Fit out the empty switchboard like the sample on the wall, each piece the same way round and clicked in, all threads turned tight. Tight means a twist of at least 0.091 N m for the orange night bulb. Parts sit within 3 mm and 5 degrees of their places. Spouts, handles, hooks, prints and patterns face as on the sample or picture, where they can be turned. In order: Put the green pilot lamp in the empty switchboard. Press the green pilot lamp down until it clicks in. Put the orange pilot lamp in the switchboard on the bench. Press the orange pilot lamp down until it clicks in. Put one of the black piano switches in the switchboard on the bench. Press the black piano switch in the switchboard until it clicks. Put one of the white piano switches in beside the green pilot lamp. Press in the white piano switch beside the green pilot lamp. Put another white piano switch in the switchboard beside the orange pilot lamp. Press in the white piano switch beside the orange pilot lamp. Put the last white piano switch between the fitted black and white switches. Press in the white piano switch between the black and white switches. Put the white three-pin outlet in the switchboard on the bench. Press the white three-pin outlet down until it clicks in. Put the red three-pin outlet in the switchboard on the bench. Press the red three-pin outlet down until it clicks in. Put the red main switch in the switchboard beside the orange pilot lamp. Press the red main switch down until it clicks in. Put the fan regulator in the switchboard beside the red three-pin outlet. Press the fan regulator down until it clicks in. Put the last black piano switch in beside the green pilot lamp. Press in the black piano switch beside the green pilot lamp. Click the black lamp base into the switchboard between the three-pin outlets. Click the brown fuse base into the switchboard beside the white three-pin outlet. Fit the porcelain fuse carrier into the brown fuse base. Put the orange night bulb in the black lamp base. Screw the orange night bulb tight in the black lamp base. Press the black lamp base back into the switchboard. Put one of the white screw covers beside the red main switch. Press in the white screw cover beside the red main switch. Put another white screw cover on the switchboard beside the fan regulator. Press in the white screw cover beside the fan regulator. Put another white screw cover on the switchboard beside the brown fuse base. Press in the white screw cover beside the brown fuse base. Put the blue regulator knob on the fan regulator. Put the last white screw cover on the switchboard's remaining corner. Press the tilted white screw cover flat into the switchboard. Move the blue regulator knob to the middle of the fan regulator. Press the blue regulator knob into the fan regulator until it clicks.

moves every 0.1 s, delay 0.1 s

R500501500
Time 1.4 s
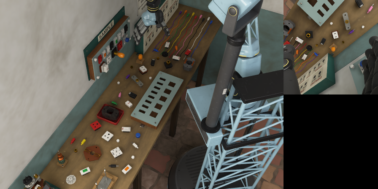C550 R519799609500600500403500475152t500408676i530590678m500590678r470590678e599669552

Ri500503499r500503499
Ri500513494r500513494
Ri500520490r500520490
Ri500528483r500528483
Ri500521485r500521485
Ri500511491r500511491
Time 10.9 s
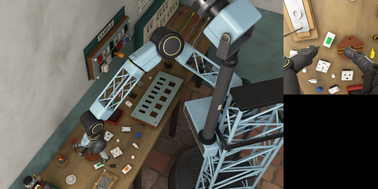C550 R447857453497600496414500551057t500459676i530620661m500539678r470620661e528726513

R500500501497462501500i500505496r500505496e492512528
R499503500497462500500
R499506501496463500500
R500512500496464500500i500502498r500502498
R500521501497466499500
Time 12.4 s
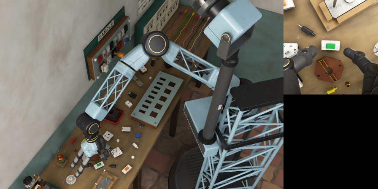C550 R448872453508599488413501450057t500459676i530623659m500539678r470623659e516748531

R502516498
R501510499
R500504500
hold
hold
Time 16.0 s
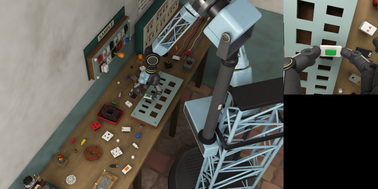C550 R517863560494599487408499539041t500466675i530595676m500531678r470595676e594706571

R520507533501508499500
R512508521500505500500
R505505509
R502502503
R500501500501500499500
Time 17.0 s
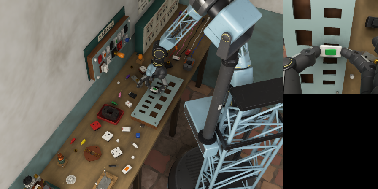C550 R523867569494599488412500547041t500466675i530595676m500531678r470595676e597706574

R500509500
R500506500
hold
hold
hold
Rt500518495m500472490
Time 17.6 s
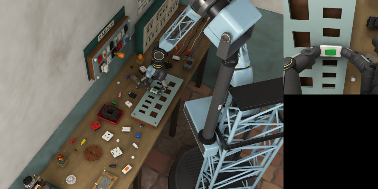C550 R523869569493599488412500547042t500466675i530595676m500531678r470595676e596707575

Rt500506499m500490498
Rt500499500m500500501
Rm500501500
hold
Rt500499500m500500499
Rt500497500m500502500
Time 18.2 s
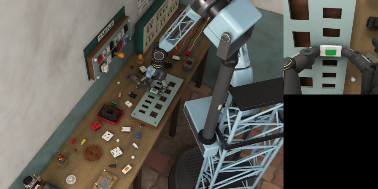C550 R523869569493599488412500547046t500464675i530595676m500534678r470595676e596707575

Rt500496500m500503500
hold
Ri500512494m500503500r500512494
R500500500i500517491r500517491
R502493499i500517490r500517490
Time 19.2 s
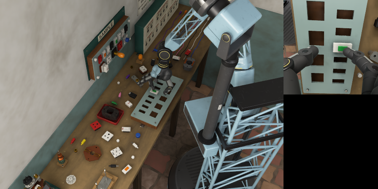C550 R532865565493599488412499548054t500461675i530623658m500538678r470623658e602702570

R500520500
R502522500i500503497r500503497
R503521499m500504505
Rm500505507
Rm500507509
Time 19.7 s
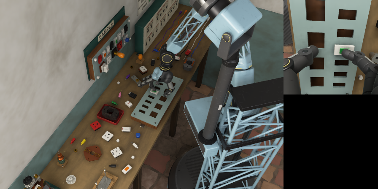C550 R531868565489599491412495547050t500461675i530622659m500534672r470622659e600703569

Rm500508510
R504515499t500498500m500510510
R504502499m500511511
R503490499m500512510
R500488498497501496500m500512506
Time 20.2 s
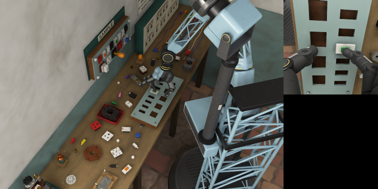C550 R532865565491599490412497547059t500459675i530622659m500542682r470622659e603701567

R497490495498503497500m500502500
R494494484499507498500m500495496
R490497473500511499500m500493495e487492483
R488500467500514499500e484493481
R488501467500515499500e482493477
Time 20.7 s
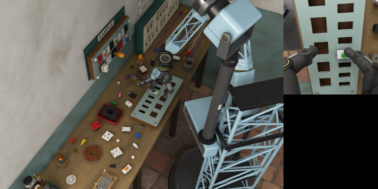C550 R528861554492599490420500561057t500459675i530622659m500539679r470622659e599698560

R487501467501514499500e481493473
R488501466501513499500
R489502468501513500500
R489501470500513500500
R489501470500513499500
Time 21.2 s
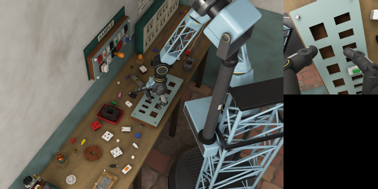C550 R521861537491599494439500579057t500459675i530622659m500539678r470622659e588695546

R488501470500513499500
R488501469501513500500
R489501469501513500500
R489502469500513499500
R489502469500513499500
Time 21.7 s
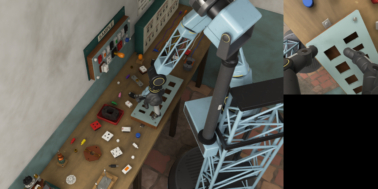C550 R514861521492600497461500592057t500459675i530622659m500539678r470622659e579694533

R488501468500513499500
R488500467500513499500
R487501467500514499500
R487502465500515499500
R487501463500515499500
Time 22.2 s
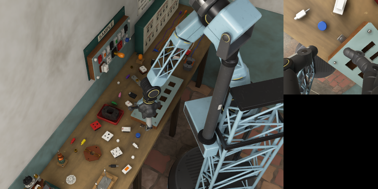C550 R507861503494600499487500599057t500459675i530622659m500539678r470622659e571695520

R486501461500516499500
R484501459500517499500e486505477
R484501457500518499500e485506477
R483501454500520499500
R481501450499522499500
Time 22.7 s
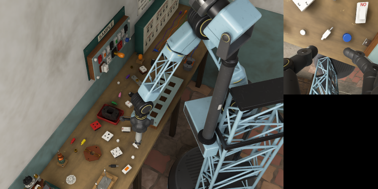C550 R498861480496600501521499598057t500459675i530622659m500539678r470622659e562699506

R480502446499523498500
R480503446499523498500
R481508448499522499500
R483515453499520500500
R487516465499515500500
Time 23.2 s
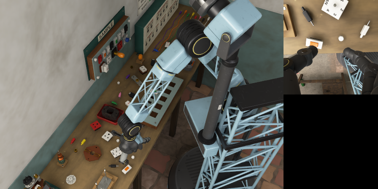C550 R487865452500600501560499580057t500459675i530622659m500539678r470622659e550707488

R492514478499509500500e492511479
R496508490499504500500e499504487
hold
hold
hold
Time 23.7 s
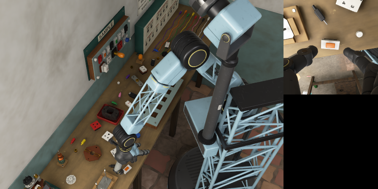C550 R484868446501600500567499575057t500459675i530622659m500539678r470622659e548710482

R500509500500502501500
R499518501500503501500
R499520501500502500500
R499516501
R500509501
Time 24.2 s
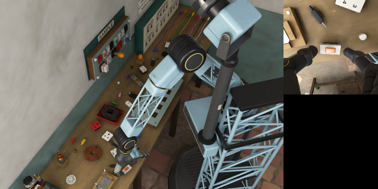C550 R484875446500600500569500572057t500459675i530622659m500539678r470622659e544714480

hold
hold
hold
Rt500501501i500503497m500498500r500503498
Rt500504501m500495500
Rt500508500m500491500
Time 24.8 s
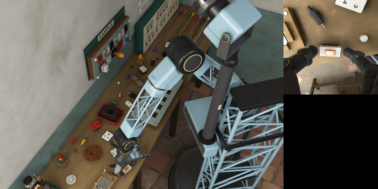C550 R484876446500600500569500572056t500459676i530622659m500538678r470623658e544714480

Rt500511500i500503497m500489500
Rt500505500m500495500
Rt500504499i500503497m500493498
Rt500512496i500500499m500479493r500494505
Rt500521493i500496503m500466487r500493506
R501500500t500524492i500494505m500464485r500492506
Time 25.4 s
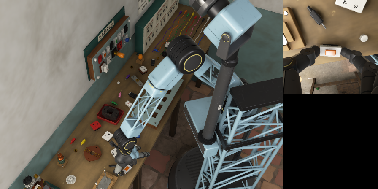C550 R484876446500600500569500572043t500465676i530619662m500531678r470622659e544714480

R501492502500499500500t500525492i500494504m500463485r500492506
R502483506500497500500i500496503r500492506
R505474519500490500500i500496502r500492505
R508471533500482500500t500524492i500495503r500492505
R510479544500476500500r500492505
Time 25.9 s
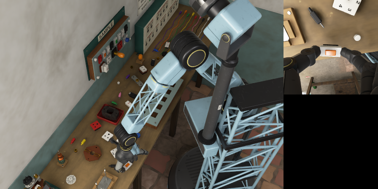C550 R485867452500600500561500580041t500466676i530609669m500531678r470609668e551707488

R512491551500473500500i500494504r500492505
R512498552500472499500i500494504r500492505
R513500551500472499500i500495502r500492504e509492541
R513501550500472500500i500499500
R512501551500473500500i500499500
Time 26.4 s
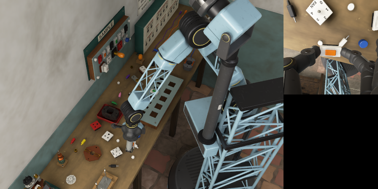C550 R492863479499600500513500599041t500466676i530601674m500531678r470598675e557701509

R511501549500474499500i500496502r500498501
R511501548501474499500
R512501548501474499500
R512501547500475500500
R511501547500475500500
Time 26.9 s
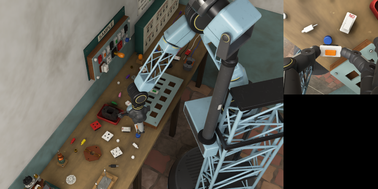C550 R499863505500600500464500593041t500466676i530597675m500531678r470595676e564699526

R511501546500475500500i500498500
R511501546500475499500
R512502547501474499500e517501533
R512504547501474500500e517502534
R510505542500477500500e514503529
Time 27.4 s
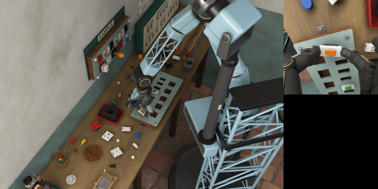C550 R506863531500600500424500565041t500466676i530595676m500531678r470595676e572700544

R507507531500484500500
R504507518501491500500
R502504507501496500500
hold
hold
